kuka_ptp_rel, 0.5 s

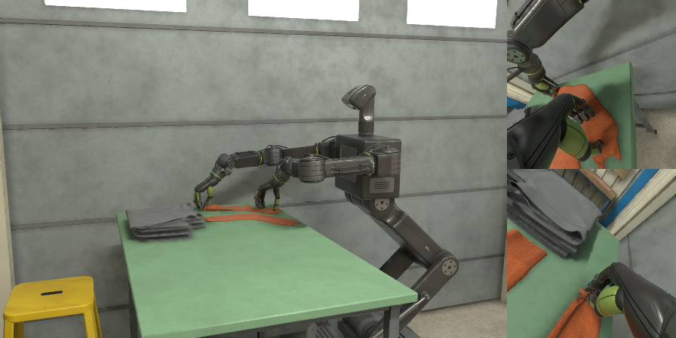R joints 80 34 -79 66 62 -58 32, 677 -217 835, 1 1 -100, 100 8 1, 0, tips 13 48 121, 22 55 126, 4 56 126, -12 49 122, -28 51 109. L joints 88 11 -96 107 54 -60 57, 408 -126 844, 3 -3 -100, -65 76 -4, 45, tips 15 -17 124, 21 -77 126, 4 -77 125, -13 -77 122, -28 -80 110. Torso joints 317. Base. Camera 941 1824 1329, -23 -96 -16, -97 23 0

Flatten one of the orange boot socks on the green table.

L: PTP_REL {A1 -0.48, A2 -0.03, A3 -0.27, A4 -0.30, A5 -0.52, A6 0.30, A7 -0.05}
L: GRIP(50.0)
